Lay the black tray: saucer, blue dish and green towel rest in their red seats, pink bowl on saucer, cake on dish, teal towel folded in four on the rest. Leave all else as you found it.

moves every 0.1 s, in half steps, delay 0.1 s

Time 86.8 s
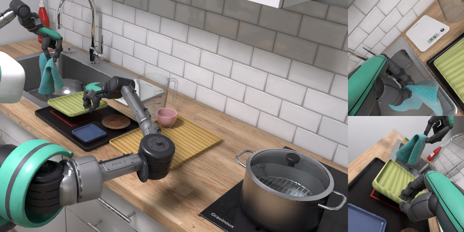C529 R440676577476594523435467568000t514539623i523552625m506552625r490543556l478542551e501654475 L398648618500600499426499433003t509466624i523451625m505446625r490457556l478458551e325638553

hold
hold
hold
hold
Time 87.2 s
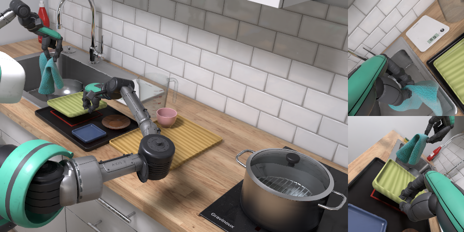C529 R440676577476594523435467568000t515539623i523552625m506552625r490543556l478542551e501654475 L398648618500600499426499433003t509466624i523451625m505446625r490457556l478458551e325638553

R500498500t505531485i495479489m499480487
hold
hold
R498514501498498501500
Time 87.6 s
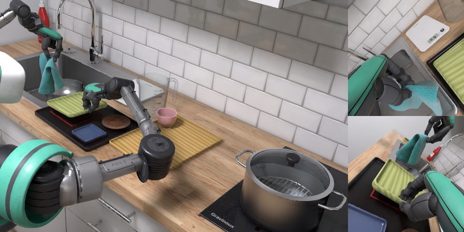C529 R440676577476594523435467568000t514538623i524551625m506552625r490543556l478542551e501654475 L398648618500600499426499433003t509466624i523451625m505446625r490457556l478458551e325638553

R498528504497496502500
R498528511
R500514514
R500506510499500498500
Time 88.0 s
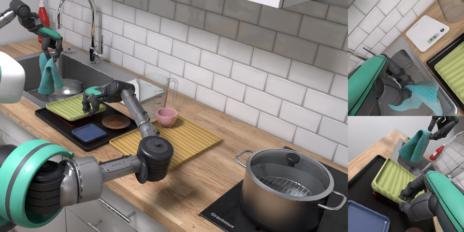C529 R440681578475595521434468567000t514538623i524551625m506552625r490543556l478542551e499656477 L398648618500600499426499433003t509466624i523451625m505446625r490457556l478458551e325638553

R498506504501500497500
R499506498501500494500
R499508496
R501508497499500496500
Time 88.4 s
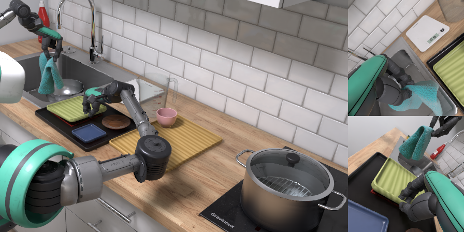C529 R440683579478595521433470567000t514538623i524551625m506552625r490543556l478542551e499656478 L398648618500600499426499433003t509466624i523451625m505446625r490457556l478458551e325638553

R501510497499500496500
R499508496501500494500
R499508496501500494500t504525489i496485493m499485491
R501504497t501509497i499495498m500495497
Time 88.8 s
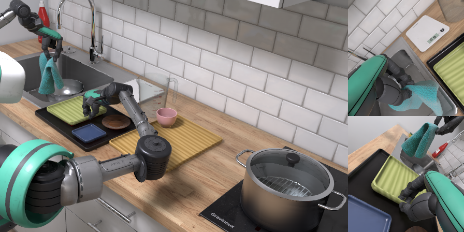C529 R440685579481596521432472568000t514538623i524550625m506551625r490543556l478542551e499656478 L398648618500600499426499433003t509466624i523451625m505446625r490457556l478458551e325638553

Rt500499500i501501500m500501500
Ri502501500m500501500
Rt500498500i501501500m499501500
Rt500498500i500502500m500502500
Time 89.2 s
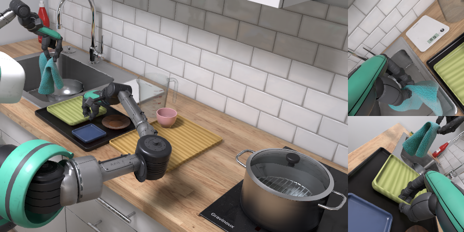C529 R440685578482596521432472567002t514536624i523553626m506554625r490543556l478542551e499656478 L398648618500600499426499433003t509466624i523451625m505446625r490457556l478458551e325638553

Rt500494500i501507500m500507500r500499501l500499501
Rt501494501i500509500m500509500r500499502l501497503
Rt501496501i500507500m500510500r500498506l501498505
Rt501500501m500504500r500499504l500499503
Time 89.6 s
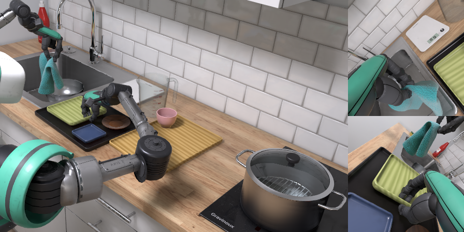C529 R440685578482596521432472567015t514531624i524560626m506561625r490542557l478540552e499656478 L398648618500600499426499433003t509466624i523451625m505446625r490457556l478458551e325638553

Rm501500500r500497504l500501504
Rr500498503l500499504
Rr500499503l501499504
Rm500499500r500500502
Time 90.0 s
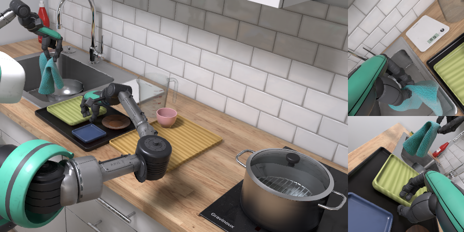C529 R440685578482596521432472567016t515532625i524562626m507562625r490539563l478540558e499656478 L398648618500600499426499433003t509466624i523451625m505446625r490457556l478458551e325638553

Rr500500502
Rr500500502l500500501
Rr500501501
Rr500501501
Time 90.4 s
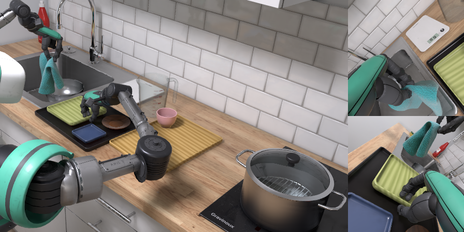C529 R440685578482596521432472567015t515532625i524562626m507562625r490539565l479539559e499656478 L398648618500600499426499433003t509466624i523451625m505446625r490457556l478458551e325638553

hold
hold
hold
hold
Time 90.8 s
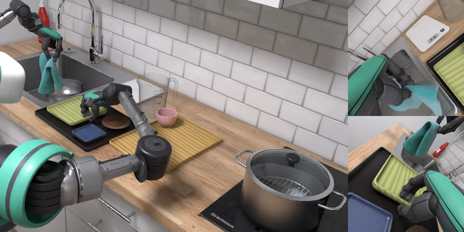C529 R440685578482596521432472567015t515532625i524562626m507562625r490540566l478539560e499656478 L398648618500600499426499433003t509466624i523451625m505446625r490457556l478458551e325638553

R499476498e501482502
R503456498500502500500t500504500i500497500m500498500
R524456489497512499500t500506500i500494500m500495500
R549476479493522497500t500506500
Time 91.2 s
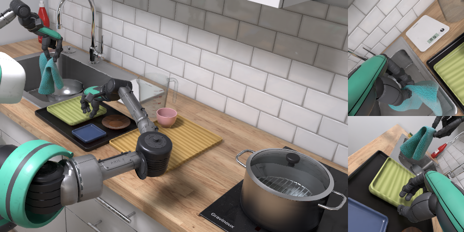C529 R441679578482596521434473570010t515534625i524560626m507560625r490540566l478539560e500652477 L398648618500600499426499433003t509466624i523451625m505446625r490457556l478458551e325638553

R568488473493532497500t500506500i500494500m500495500
R576496470493536497500t500506500i500494500m500495500
R580498468492538496500t500505499i500494499m500495500e529478444
R580502468491538497500i500496499m500495500e524478447
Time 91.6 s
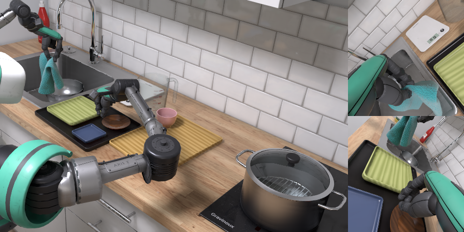C529 R458678571490598519455478586000t515542625i524552626m507553625r490540566l478539560e506649466 L399648618500600499426499433003t509466624i523451625m505446625r490457556l478458551e325638553

R580498468492538496500t500506498i499497499m500499499l500500499e521480449
R580500468491538497500t501512496i498495498m499497497r500501498l500500498e518486452
R580500468491538497500t500506498i499498499m500500499r500500497l501500497
R581498469492538496500t500504499
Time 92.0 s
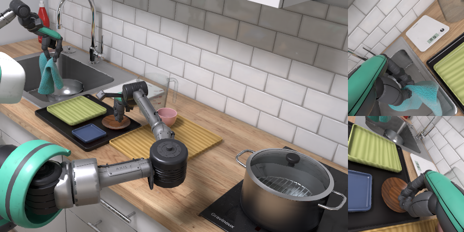C529 R473678565496599516476483596000t515544624i523551625m506553624r490541564l478539558e510645456 L398647618500600499426500433003t509466624i523451625m505446625r490457556l478458551e325638553

R580502468492538496500r500500497l501501497
R580500468492538496500
R580500468491538497500
R581498469491538494500r500501499l500500499e505492472
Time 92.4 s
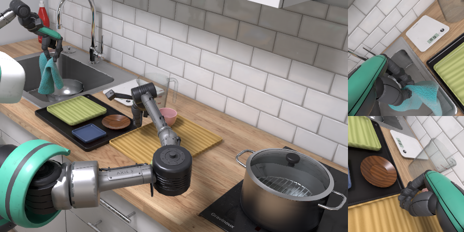C529 R489678558502599511502489599000t515543624i524552625m507553625r490540561l479540555e512645448 L398648618500600499426499433003t509466624i523451625m505446625r490457556l478458551e325638553

R581500469491538494500e503488476
R581500469492536496500
R581500469491538497500
R581500469491538497500
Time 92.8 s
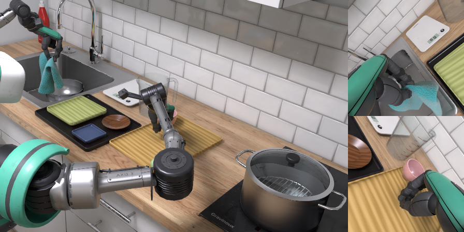C529 R506678551506600504528494596000t515543624i524552625m507553625r491541561l479540555e513644443 L398648617500600499426500433003t509466624i523451625m505446625r490457556l478458551e325638553

R581500469492538496500
R581500469492538496500
R576500470492536496500
R573500472492534496500
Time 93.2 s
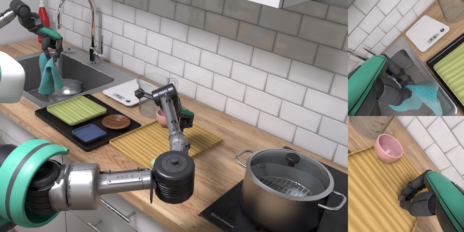C529 R522679545508600497552498585000t515543624i524552625m507553625r491541561l479540555e513644441 L398648618500600499426499433003t509466624i523451625m505446625r490457556l478458551e325638553

R557508478495526496500e500496500
R539516486496518498500e500496500
R520514491496510498500
R508506497499504498500
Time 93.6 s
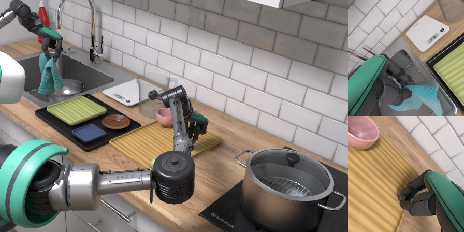C529 R531681541509599492564500577000t515543624i524552625m507553625r491541561l479540555e513643441 L398648618500600499426499433003t509466624i523451625m505446625r490457556l478458551e325639553

R500498500
hold
hold
hold
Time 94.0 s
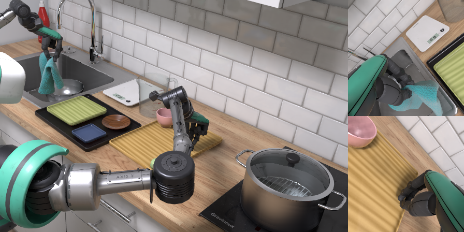C529 R531681541509599493564500577000t515543624i524552625m507553625r491541561l479540555e513643441 L398648617500600499426500433003t509466624i523451625m505446625r490457556l478458551e325638553

hold
hold
hold
R499516498
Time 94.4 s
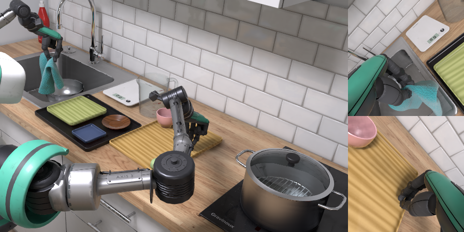C529 R531681541509599493564500577000t515543624i524552625m507553625r491541561l479540555e513643441 L398648618500600499426499433003t509466624i523451625m505446625r490457556l478458551e325638553

R501532497
R504536495
R507528493
R512516489
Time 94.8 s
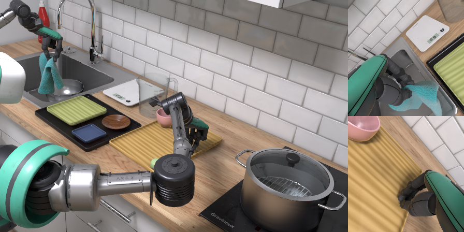C529 R532687540509599493564500577000t515543624i524552625m507553625r491541561l479540555e513645440 L399648618500600499426499433003t509466624i523451625m505446625r490457556l478458551e325638553

R519506485
R530502480
R539502476
R547502473
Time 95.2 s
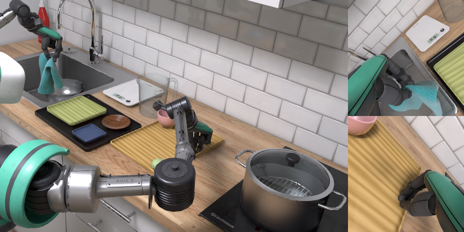C529 R537688537509599493564500577000t515543624i524551625m507553625r491541561l479540555e513646437 L398648618500600499426500433003t509466624i523451625m505446625r490457556l478458551e325638553

R550502473
R550502473
R551502472
R551502472
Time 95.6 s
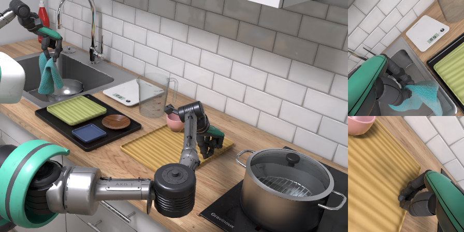C529 R547688531509599493564500577000t515543624i524551625m507553625r491541561l479540555e514647433 L398648618500600499426500433003t509466624i523451625m505446625r490457556l478458551e325638553

R550502473
R550502473e499496484
R548502475t501504499
R545502474
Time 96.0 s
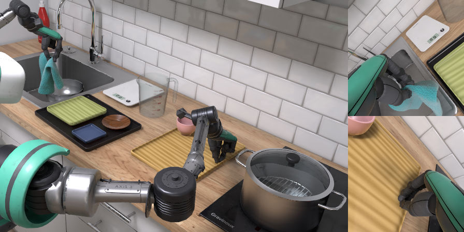C529 R556688527509599493564500577000t515543624i524551625m507553625r491541561l479540555e513647430 L398647618500600499426500433003t509466624i523451625m505446625r490457556l478458551e325638553

R539502479
R524502489
hold
R500500500
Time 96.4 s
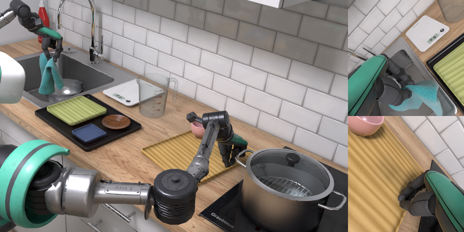C529 R561688524509599493564500577000t515543624i524551625m507553625r491541561l479540555e513647429 L398648617500600499426499433003t509466624i523451625m505446625r490457556l478458551e325638553

Rt501510496i499496498m499496498
R500500500t502516493i498493497m499493496r499500498l500501499
Rt502517493i498492497r499500497l500501498
R500496500t502515494
R497478502r500501498l500501498
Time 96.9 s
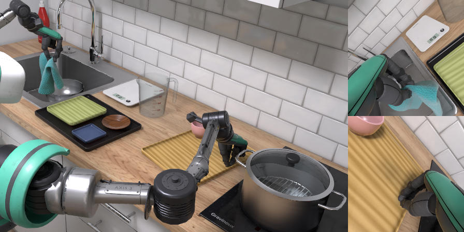C529 R561688524509599493564500577000t515546623i524551625m506552624r490541558l478541553e513647429 L398648617500600499426499433003t509466624i523451625m505446625r490457556l478458551e325638553

R489460505r500501498l500501498
R466454514
R440464519r500501498
R415478529501502502500t501506498i499496499m500498499r500501498l500501498
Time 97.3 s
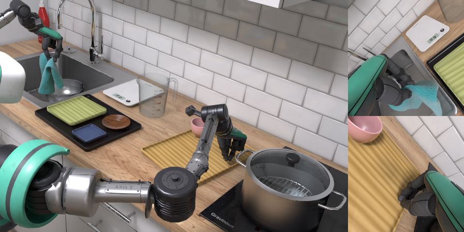C529 R555680526509599493564500577000t515546623i524551625m506552624r490542556l478542551e513646430 L398648617500600499426499433003t509466624i523451625m505446625r490457556l478458551e325638553

R402492533t501501499i500499499m499500500r500501499l500500499
R394500536t501501499i500499499r500500502l501499502e500490522
R394500536501500502500i500499500r500499503l501498503e499486527
R393498534t501502499r500499504l501499503
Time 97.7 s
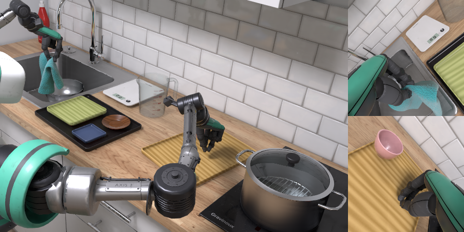C529 R537679533509599493565499576000t515544624i524552625m505553624r490543557l478541551e513644434 L398648618500600499426499433003t509466624i523451625m505446625r490457556l478458551e325638553

R393500534499502503500i499498500l501499502
R393500534499502503500i499498499m501499500
R393500534l500500501
R393500534501500502500l500500501e491484554
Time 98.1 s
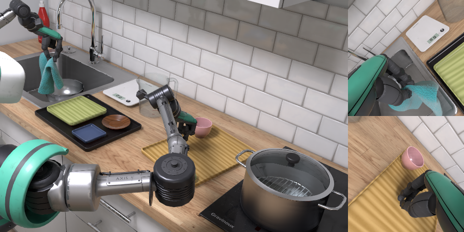C529 R515679540507600494566500575000t515544623i524551626m506553625r490542560l479540554e513643443 L398648618500600499426499433003t509466624i523451625m505446625r490457556l478458551e325638553

R394500536
R394498536501500502500t501503499
R393498534501502502500r500499501
R393500534501502502500e475488570
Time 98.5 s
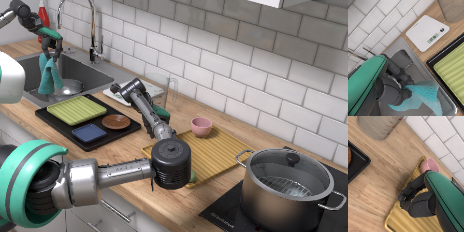C529 R494679547507600495566499575000t515544623i524552625m506553625r490542560l478540554e510640456 L398648618500600499426499433003t509466624i523451625m505446625r490457556l478458551e325638553

R396500535e469484572
R399498533501500502500e465484570
R407500530i499498499e463490566
R426500524501502502500e467494554
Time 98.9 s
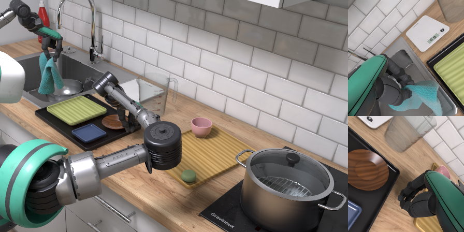C529 R473679554506600496566499575000t515544623i524552625m506553625r490541561l479540555e503637470 L398648618500600499426499433003t509466624i523451625m505446625r490457556l478458551e325638553

R449500518e476494536
R474500508e488500518
Re496498505
hold
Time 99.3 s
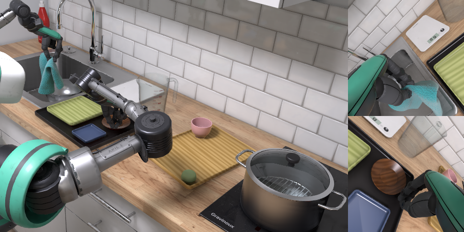C529 R464679558506600496567499574000t515544623i524552625m506553625r490541561l479540555e499637475 L398648618500600499426499433003t509466624i523451625m505446625r490457556l478458551e325638553

hold
hold
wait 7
R495514493
R492530488
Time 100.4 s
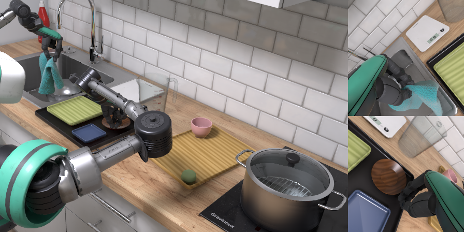C529 R464680558505600496567499574000t515544623i524552625m506553625r490541561l479540555e499637475 L398648618500600499426499433003t509466624i523451625m505446625r490457556l478458551e325638553

R495538489
R498532494
R504522492
R509512489
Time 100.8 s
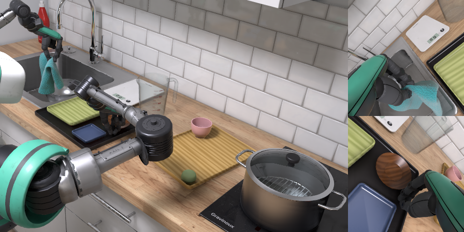C529 R463686556505600496567499574000t515544623i524552625m506553625r490541561l479540555e500640475 L398648618500600499426499433003t509466624i523451625m505446625r490457556l478458551e325638553

R518504483
R523500480
R529500475
R532500473
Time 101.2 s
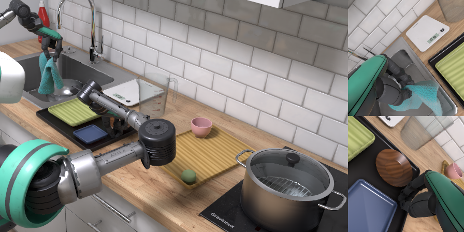C529 R467687553505600496567499574000t515544623i524552625m506553625r490541561l479540555e503641470 L398648618500600499426500433003t509466624i523451625m505446625r490457556l478458551e325638553

R534500472
R534498472
R534498472
R534500472e518496456
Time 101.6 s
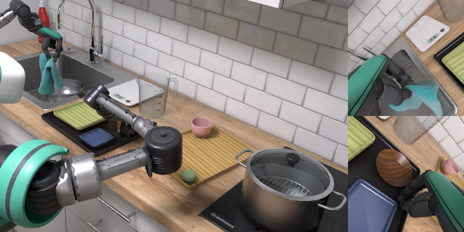C529 R473687547505600496567499574000t515544623i524552625m506553625r490541561l479540555e508642462 L398648618500600499426499433003t509466624i523451625m505446625r490457556l478458551e325638553

R534500472
R532498473
R532500473
R527500476
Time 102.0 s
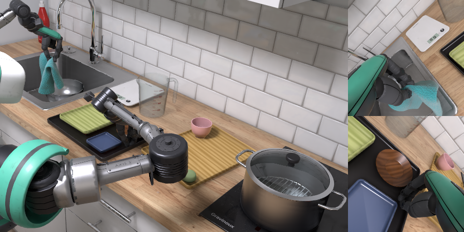C529 R480687542505600496567499574000t515544623i524552625m506553625r490541561l479540555e510642454 L398648618500600499426499433003t509466624i524451625m505446625r490457556l478458551e325638553

R519500485
hold
hold
hold
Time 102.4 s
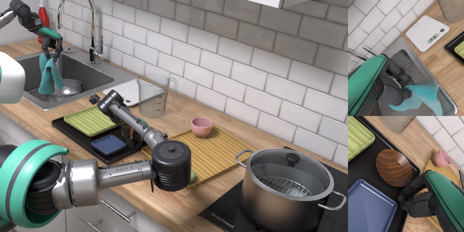C529 R483688539505600496567499574000t515544623i524552625m506553625r490541561l479540555e511642451 L398648617500600499426499433003t509466624i523451625m505446625r490457556l478458551e325638553

hold
hold
hold
hold
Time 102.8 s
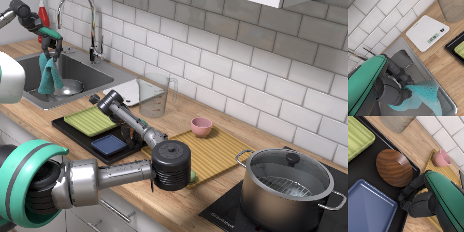C529 R483688539505600496567499574000t515544623i524552625m506553625r490541561l479540555e511642451 L398648618500600499426499433003t509466624i523451625m505446625r490457556l478458551e325638553

R498476501
R499452503
R509428506
R522420511501500502500t501502500
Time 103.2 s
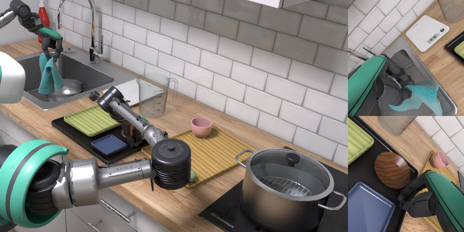C529 R483682539505600496567499574000t515544623i524552625m506553625r490541561l479540555e511640452 L398648618500600499426499433003t509466624i523451625m505446625r490457556l478458551e325638553

R552434527t501490502i501510502m500511502r500500501l500500501e497482499
R581460541501500502500t500467503i502531503m501531503r500500502l501499502e499490498
R600484551501500502500t501456502i501539502m500544501l501498503e499500503
R604494553503502501500t500460499i500536499r500500502l501499503e498504508
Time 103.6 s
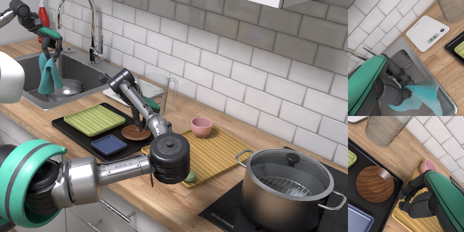C529 R498670547504600496567500574046t515517627i526577628m507580628r490541562l479539557e510638452 L398648617500600499426499433003t509466624i523451625m505446625r490457556l478458551e325638553

R605498552503502501500i498522497m499520497r500500502l500500502e495502518
R605498552503502501500r500500502
R605500552504502502500r500500502l500500501
R604502553l500500501
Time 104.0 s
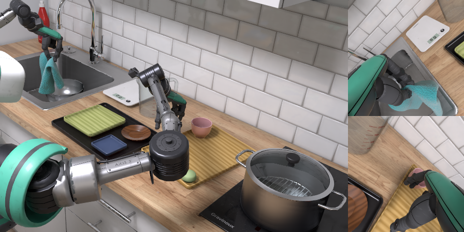C529 R519670557502600497568501573090t515495625i524599626m506600625r490541565l479539559e509638457 L398647617500600499426500433003t509466624i523451625m505446625r490457556l478458551e324638552

R603500551504500499500i500501500r500499501
R595500547504500499500
R576498537
R552500527503502498500
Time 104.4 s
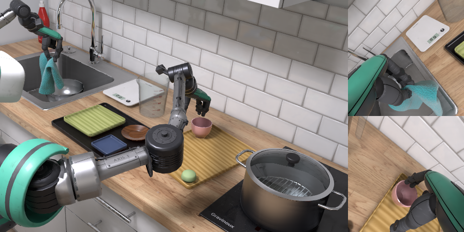C529 R536669566500600498568501573091t515494625i524600626m506600625r490540566l479539559e505639467 L399648618500600499426499433003t509466624i523451625m505446625r490457556l478458551e324638552

R526500514
R511500505
hold
hold
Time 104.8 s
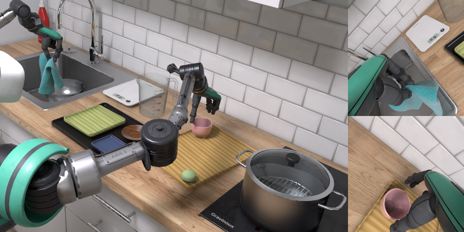C529 R541669568501600499568499573091t515494625i524600626m506600625r490540566l479539559e503639470 L398648618500600499426499433003t509466624i523451625m505446625r490457556l478458551e324638552

hold
hold
hold
hold
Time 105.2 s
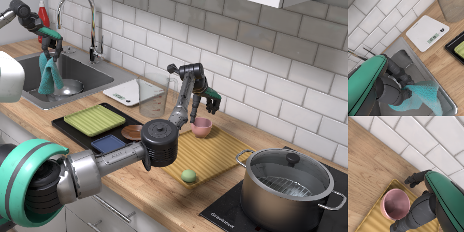C529 R541669568502600500568499573091t515494625i524600626m506600625r490540566l479539559e503639470 L398648618500600499426499433003t509466624i524451625m505446625r490457556l478458551e324638552

R499514498
R498530497
R499538498
R499536498e507510493
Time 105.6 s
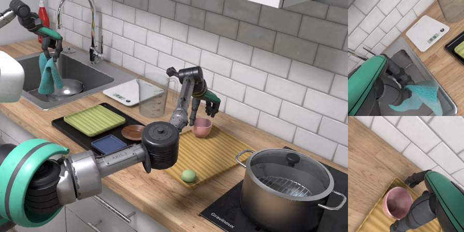C529 R541674568502600500568499573091t515494625i524600626m506600625r490540566l479539559e504641469 L398648618500600499426499433003t509466624i523451625m505446625r490457556l478458551e324638552

R499532498e505504494
R499530498
R500514500
hold
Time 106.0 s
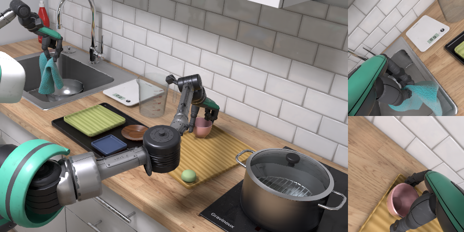C529 R541680568502600500568499573091t515494625i524600626m506600625r490540566l479539559e505643468 L398648618500600499426499433003t509466624i523451625m505446625r490457556l478458551e325638553

hold
Rt500502500i500498500m500497500
Rt500508500i500492500m500491500
Rt500511500i500489500m500488500
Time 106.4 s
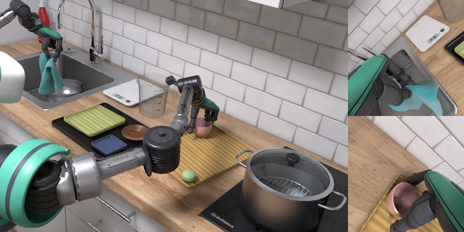C529 R541680568502600500568499573085t516497625i524597626m506597625r490540566l479539559e505643468 L398648618500600499426499433003t509466624i523451625m505446625r490457556l478458551e325638553

Rt499510500i500489500m500488500
Rt499508499i500497499m500495500
Rt500503500i500496500m500502500
Rt500499500i500501500m500499500
